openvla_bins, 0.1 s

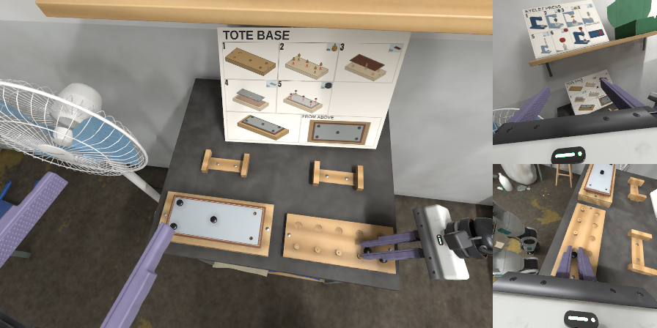R 276 194 612, -60 34 72, 0 -91 42, 15. L -148 49 285, 39 -82 42, 92 36 -16, 128. Base. Camera 691, -8 -42 -90

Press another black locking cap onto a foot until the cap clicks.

127 125 124 128 128 128 0 128 128 128 128 128 128 255 128 128 128
